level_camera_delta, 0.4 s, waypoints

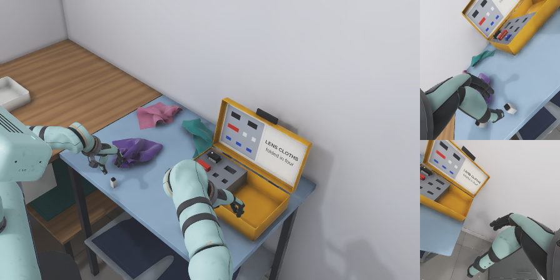R 67 827 676, 0 100 0, 90 0 44, 81, tips 13 -10 103, 18 89 104, 3 90 105. L -264 1019 1025, 1 100 0, -68 0 -73, 37, tips 13 -15 105, 18 -64 105, 3 -64 105. Base. Camera 1910, 4 65 76, 100 -6 0

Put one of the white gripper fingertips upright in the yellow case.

R500500500500500500500 L501517500500500500501t500500500i500500500m500500500 B500500500
